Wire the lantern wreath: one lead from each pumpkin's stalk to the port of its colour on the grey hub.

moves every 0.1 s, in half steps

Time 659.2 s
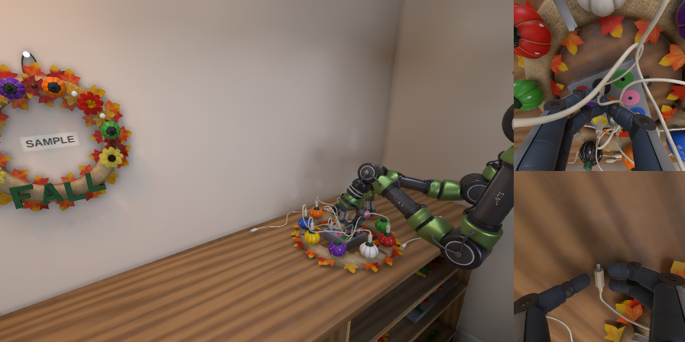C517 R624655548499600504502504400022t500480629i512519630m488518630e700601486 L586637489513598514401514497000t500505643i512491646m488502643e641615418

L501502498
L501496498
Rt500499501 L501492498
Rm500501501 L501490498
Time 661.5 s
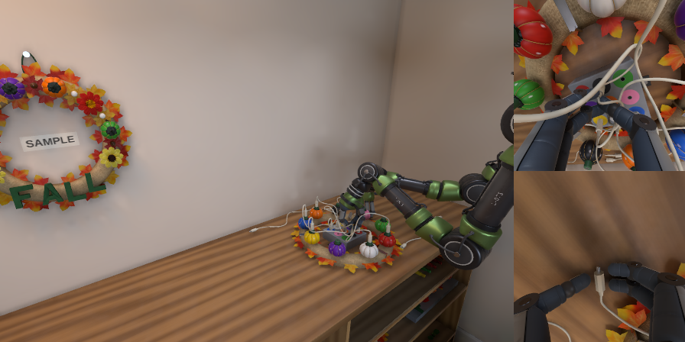C517 R624657549499600503502503400022t500480629i512519631m488519631e700601486 L586637489513598514401514496000t500505643i512492647m488502643e641616418

R503508499 Lt500494495i500508494m500497499
Rt500505500i500495500m500495500 Lt500511501i500492499m500482503
Rt500505500i500495500m500495500 Lt500518502i500485499m500476503
Rt500505500i500495500m500495500 Lt500520503i500484500
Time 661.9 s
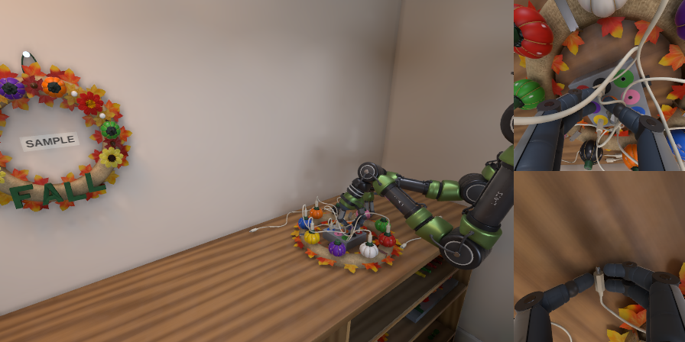C517 R624657549499600504502504400010t500486629i512513631m488513631e700600486 L586637489514598514401514497016t500517645i512483646m488485646e641616418

Ri500495500m500495500 Lt500512502i500488501
Rt500499501i500495500m500500499 Lt500507501m500493501
Rt500503498i500498498m500497498 Lm500495501
Rt500507496i500496497m500495497 Lt500503500i500501500
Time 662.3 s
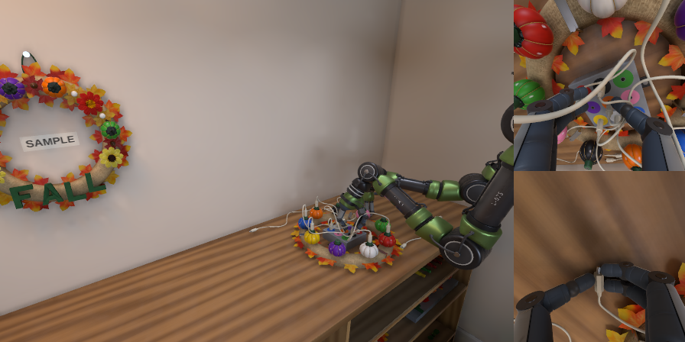C517 R624657549499600503502503400008t500486629i512510631m488512630e700600486 L586637489514598514401514496032t500525646i512476646m488477647e641616418

Rt500511494i500494496m500492496
Rt500510495
Lm500498500
Lt500501500
Lt500500501
Lm500499500
Lt500499500
hold
Lm500501500
hold
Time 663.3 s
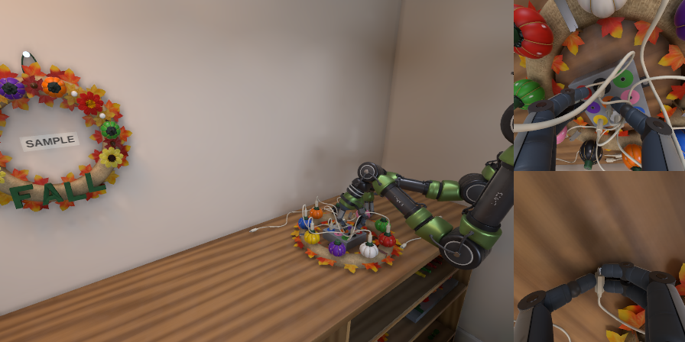C517 R624658549499600503502503400005t500488628i512510629m488511630e700600486 L586637489514598514401514496031t500524645i512477646m488476647e641616418

hold
R503490497 L500494500
R503474497 L500488500
R503452499 L498476499
R501432498 L496468498
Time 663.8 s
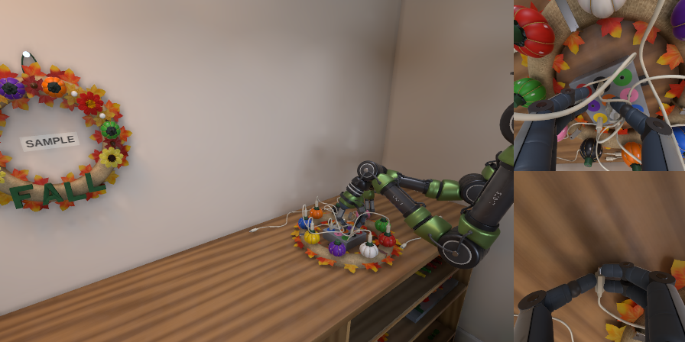C517 R624654549500600503502503400005t500488628i512510630m488511630e700601486 L586635489514598514401514497030t500524645i512477646m488477647e641615418

R498418495 L488458502
R494410493 L482454508
R489414491 L472448514
R487426490 L469448517t500499500
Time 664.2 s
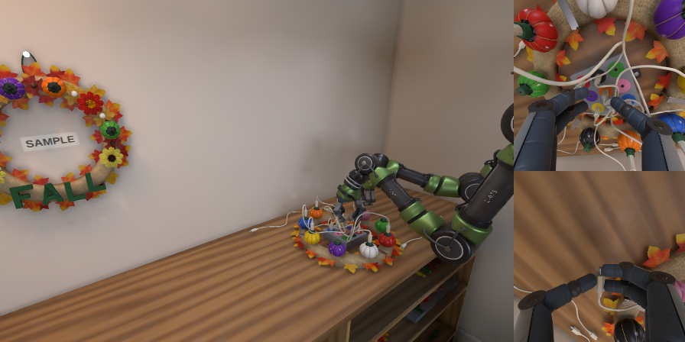C517 R623640548499600503502503400005t500488628i512510630m488511630e698600486 L583628491514598514401514496031t500525645i512477646m488477647e638614422

R490450492 L475460513
R496472494
hold
hold
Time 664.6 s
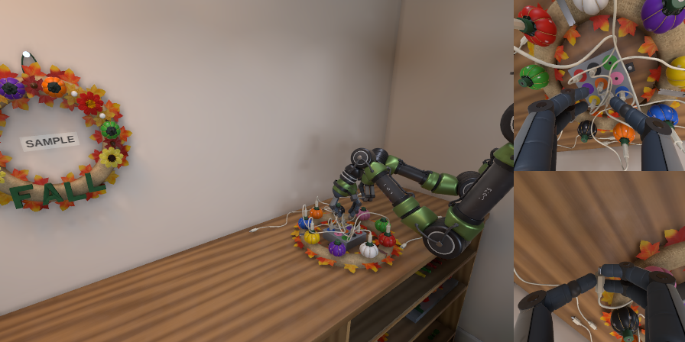C517 R621636547500600503502503400005t500489628i512510630m488511630e697598487 L580624492514598514401514496030t500524645i512477646m488477647e634612426

L503496499
hold
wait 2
R502490496505500509500
R502482494510498517500t500507496m500491496 L504494500
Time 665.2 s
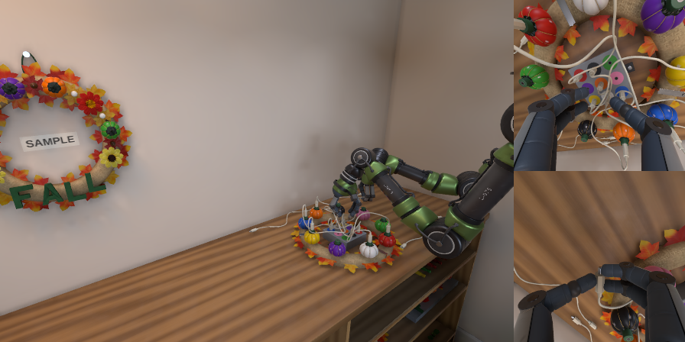C517 R621636547499600503502503400005t500489628i512510630m488511630e697599487 L580624492514598514401514496030t500524645i512477646m488477647e634612426

R503478493516496528500 L507470505
R503476493520496534500 L511440515
R503474493523496540500 L518416534503502499500
R503472493522496542500 L528406553508504497500
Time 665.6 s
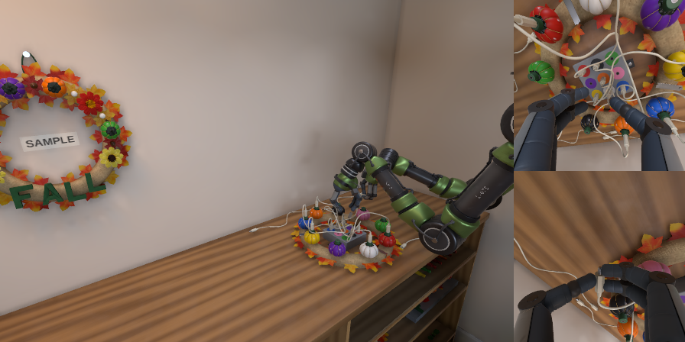C517 R621632546482598513502513401005t500488628i512510630m488511630e704604482 L581617494514598515401514497030t500524645i512477646m488477647e632611430

R503472493523496544500 L540410575516508494500
R504472491525494545500 L549418590524512488500
R506474492525494545500 L555432601530514480500
R504474491525494545500 L559444607532514470500
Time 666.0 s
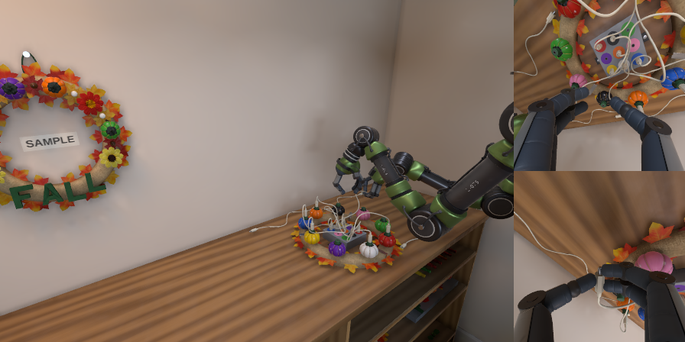C517 R621628545460588524500526403005t500488628i512510630m488511630e715611476 L587604507520595524402519504030t500524645i512477646m488477647e628606440

R504474491525494545500 L561456610527512461500
R503474493525496545500 L559468609522512457500
R503476493525496545500 L559478607519510454500
R503476493524496547500 L562488606519510454500
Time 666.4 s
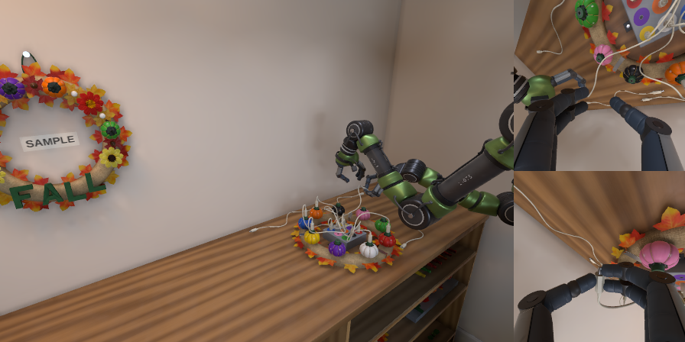C517 R620624545440572533495538408005t500488628i512510630m488511630e726615470 L597598525541585534409538514030t500524645i512477646m488477647e624600448

R501476492525494545500 L565498605519510454500
R501476492525494545500 L569508600520510456500
R501480492524494542500 L571526586517508464500
R501482492520494536500 L570542566512506470500
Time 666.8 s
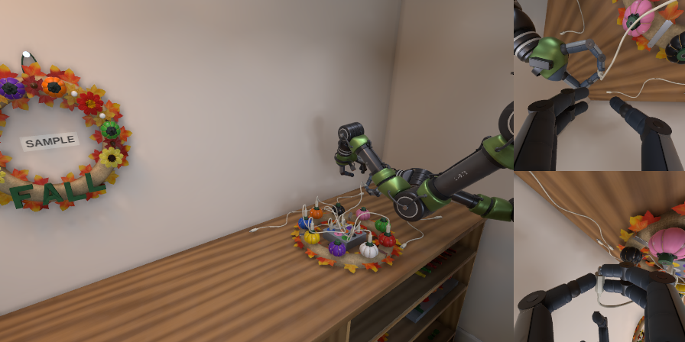C517 R620620544424551540487548413005t500488628i512510630m488511630e735617466 L607599541561569538421556523030t500524645i512477646m488477647e623597453

R501488492513496525500 L552538541
hold
L513510505
hold
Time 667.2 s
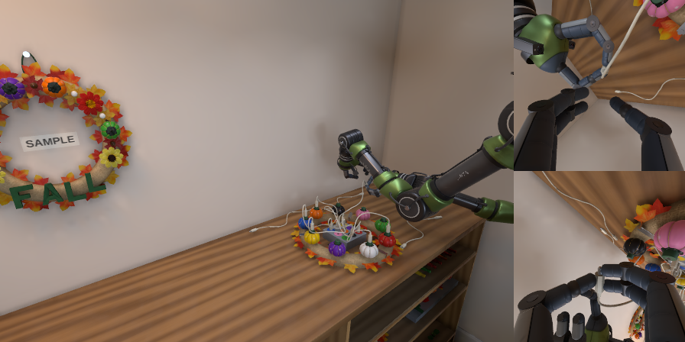C517 R620618543418540541483551415005t500488628i512510630m488511630e738617464 L613603547567563539426562526030t500524645i512477646m488477647e625598453

R501498498501500503500
hold
hold
R503498499500500500500
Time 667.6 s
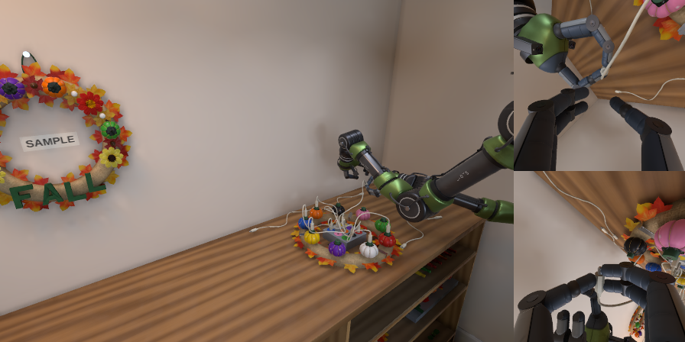C517 R620618543418539541483551416005t500488628i512510630m488511630e738617464 L614604547567563540426562526030t500524645i512477646m488477647e626598453

hold
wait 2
Rm500491495 L510518482497504503500t500496500i500504500m500504500
L517536470493508506500t500496499i500502499m500503499
L519542469492510508500t500488496i500509498m500509497
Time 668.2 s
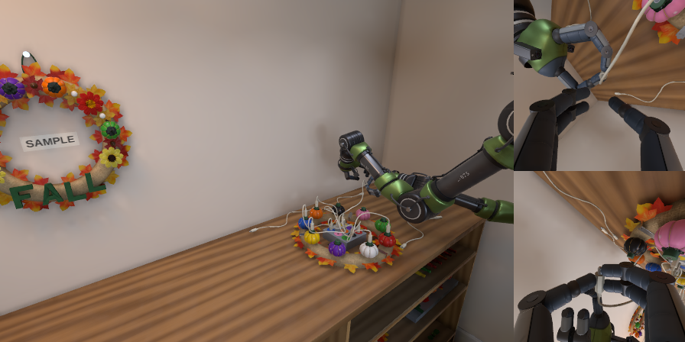C517 R620618543418540541483551416005t500488628i512510630m488511630e738617464 L614606545566564538426561526025t500521645i512479646m488479646e626599451

L516532476t500498500i500501500m500502500
Lt500491497i500507498m500508498
Lt500505502i500498501m500498501
Lm500498501
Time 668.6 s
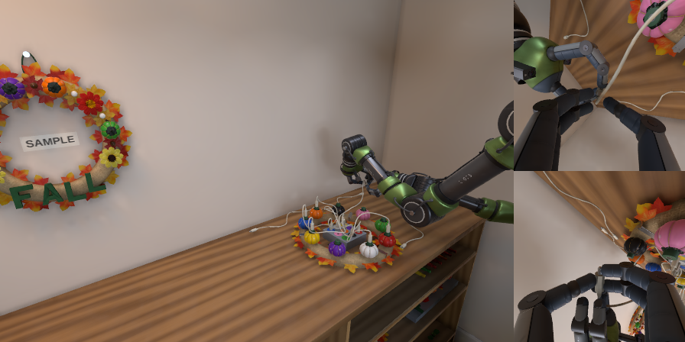C517 R620618543418540541483551416005t500488628i512510630m488511630e738617464 L616610542566567534425560527013t500514643i512484645m488485645e628601450

hold
hold
L501500498499500502500t500497501i500503501m500503501
L502500496497502501500t500496500m500504500
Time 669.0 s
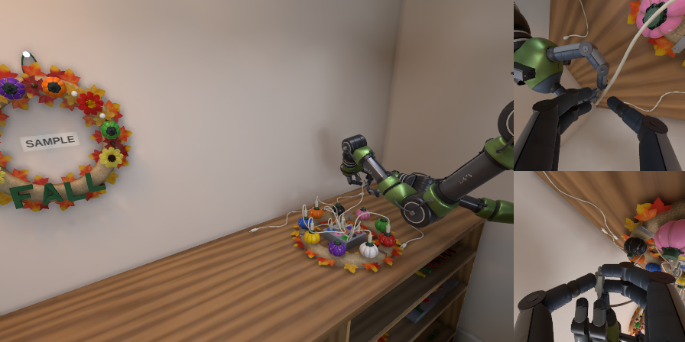C517 R620618543418540541483551416005t500488628i512510630m488511630e738617464 L616610542566567534425560527019t500519646i512482647m488483647e628601449

Lt500495500i500504500m500505500
Lt500494500i500506500m500505500
Lt500495500i500506500m500505500
Lt500495500i500505500m500505500
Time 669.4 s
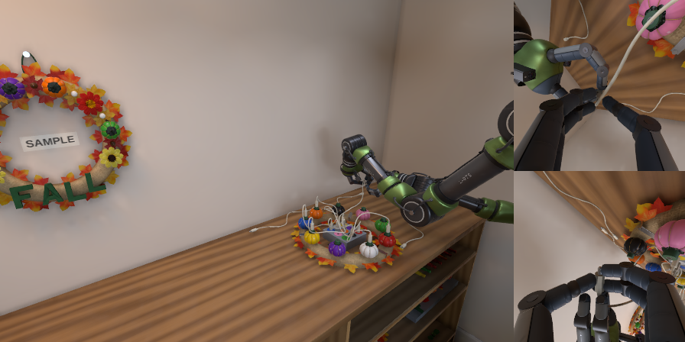C517 R620618543418540541483551416005t500488628i512510630m488511630e738617464 L616610542566568533425560527007t500512646i512488647m488488647e628601450

Lt500495500i500506500m500505500
Lt500495500i500506500m500505500
Lt500495500i500503500m500505500
Lt500495497i500505497m500503498
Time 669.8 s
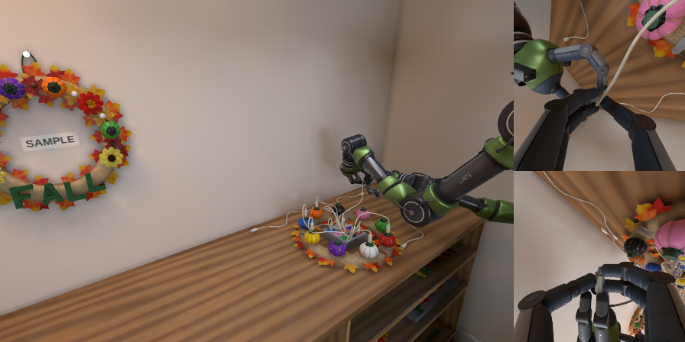C517 R620618543418540541483551416005t500488628i512510630m488511630e738617464 L616610542566568533425560527000t500508646i512491648m488494647e628601450

Lt500486492i500513494m500510495
Lt500478486i500520489m500516491
Lt500476485i500523488m500517491
hold
hold
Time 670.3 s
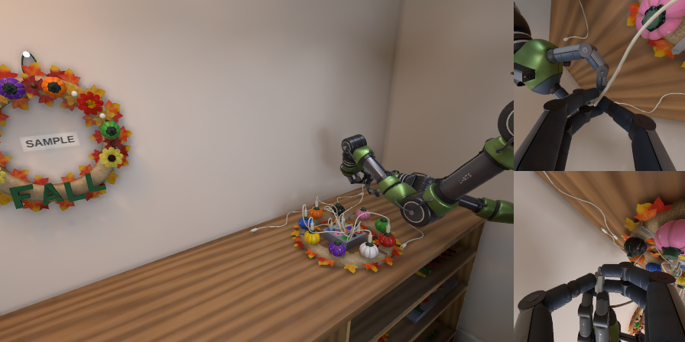C517 R620618543418540541483551416005t500488628i512510630m488511630e738617464 L616610542566568533425560527000t500505644i512491647m488501643e628601450

L501496498502498501500t500480488i500520490m500510495
Rt500507497m500491494 Lt500492495i500510495m500499499
Lt500506501i500497499m500488503
Lt500512502i500493500m500484503
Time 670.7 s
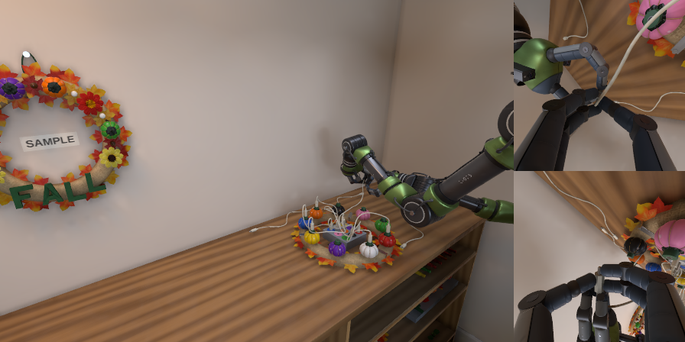C517 R620618543418540541483551416005t500488628i512510630m488511630e738617464 L616610542566568534424560527000t500508644i512490646m488495645e628601450

Lt500513502i500492500
Lt500509501
Lt500503500i500498500
Lt500499500
hold
Lt500499500
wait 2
L503500499t500495500i500505500m500505500
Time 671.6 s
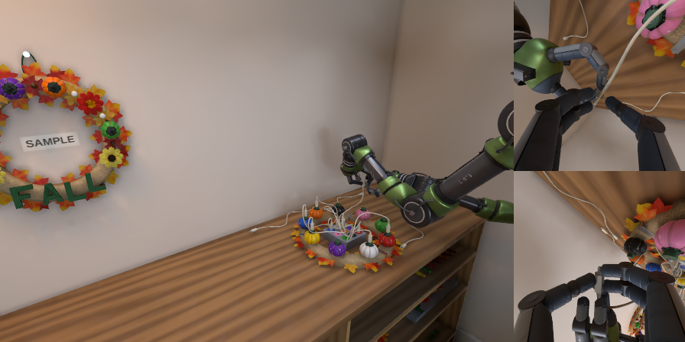C517 R620618543418540541483551416005t500488628i512510630m488511630e738617464 L616610542566568534424560527016t500517646i512484646m488484647e628601450

hold
Lt500495500i500505500m500505500
Lt500495500i500505500m500505500
Lt500495500i500505500m500505500
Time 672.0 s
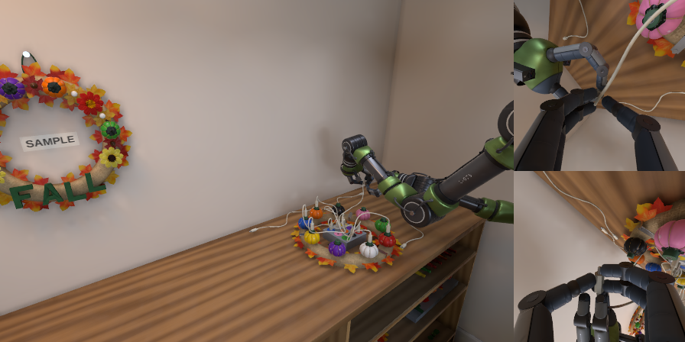C517 R620618543418540541483551416005t500488628i512510630m488511630e738617464 L616610542566568534424560527005t500511646i512489647m488489647e628601449

Lt500495500i500501500m500505500
Lt500497500i500501500m500503500
Lt500493496i500507497m500505497
Lt500487492i500513494m500509495
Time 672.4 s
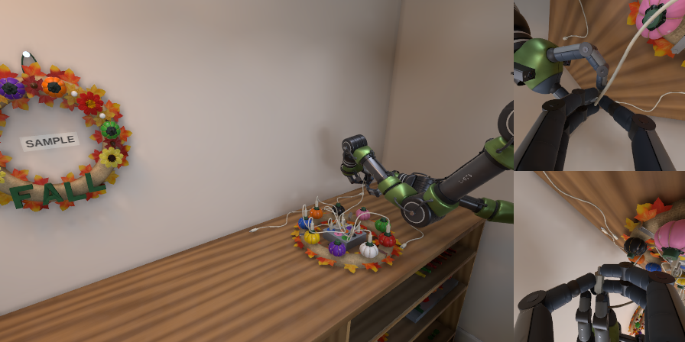C517 R620618543418540541483551416005t500488629i512510630m488511630e738617464 L616610542566568534424560527000t500507645i512490647m488494646e628601450

Lt500483490i500517492m500513493
Lt500482490i500518492m500512494
hold
hold
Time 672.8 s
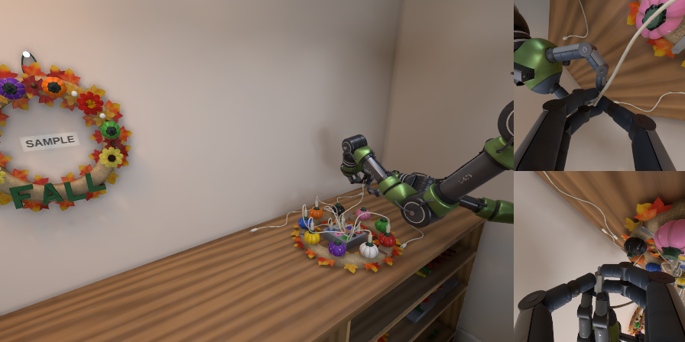C517 R620618543418540541483551416005t500488629i512510630m488511630e738617464 L616610542565568534424560527000t500505644i512491647m488499644e628601449

Rt500504498i500497499m500496498 Lt500488494i500513495m500505498
Rt500501500i500499500m500499500 Lt500491496i500511496m500503499
Rt500498500i500501500m500501500
Rt500497500i500503500m500503500
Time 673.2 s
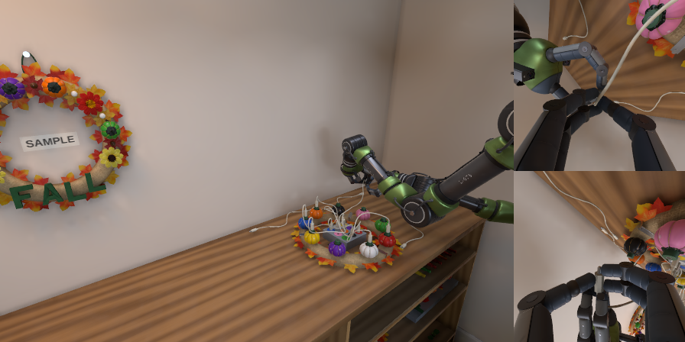C517 R620618543418540541483551416007t500487629i512510630m488512630e738617464 L616610542565568534424560527000t500506644i512491647m488498644e628601449

Rt500496499i500504499m500504499
Rt500494500i500508500m500506500
Lt500489495i500512495m500505498
Rt500497501
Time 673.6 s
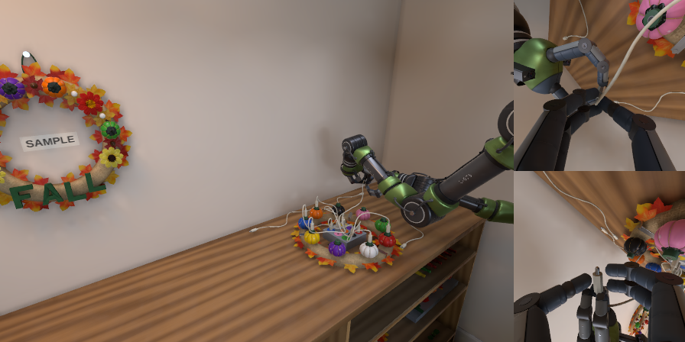C517 R620618543418540541483551416019t500481629i512517630m488517630e738617464 L616610542566568534424560527000t500505644i512491647m488498644e628601450

Ri500502501 Lt500488494i500513494m500506497
hold
Rm500501500 Lt500487494i500514494
Lt500487493m500507497
R519498495 Lt500486493
R548496488 Lt500486492i500515493m500507496
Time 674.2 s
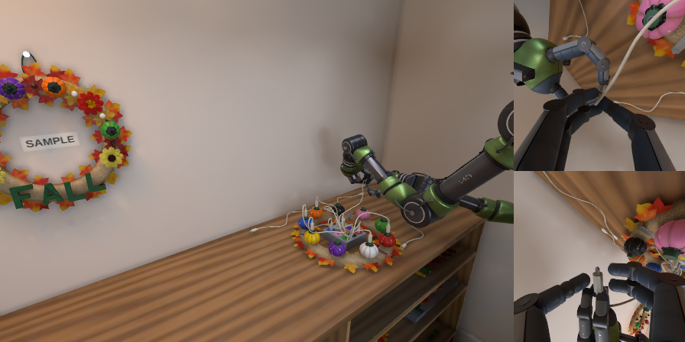C517 R620618543418540541483551416022t500480629i512519631m488519630e738617464 L616610542566568534424560527000t500505644i512491647m488499644e628601449

R584498481501500498500 L495494496499500502500t500485492m500508496
R611502477498500495500 L485486494495500507500i500516493
R627508475496500490500 L473480491492502514500m500508496
R633512477491500481500 L467478491490502518500t500484491i500517492
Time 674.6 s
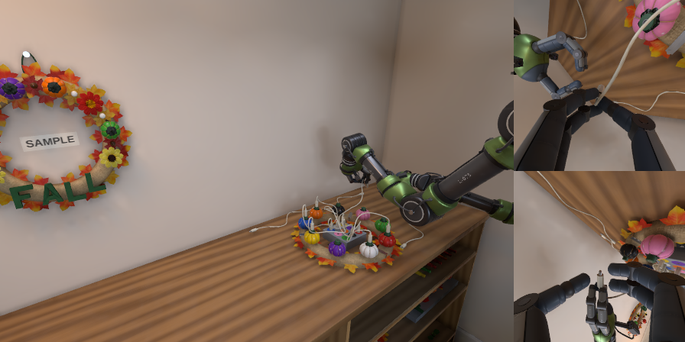C517 R635618541419542540484550415022t500480629i512519631m488519630e750618457 L614609541564570532423558526000t500505644i512491647m488499644e627600451

R634516480486500470500 L464478492489502521500t500483491m500509495
R629518482481502462500 L464480494488500523500t500483490i500518492
R622520483479500457500 L462482493486500524500
R613524484478500454500 L461484495485500526500t500482490m500510495
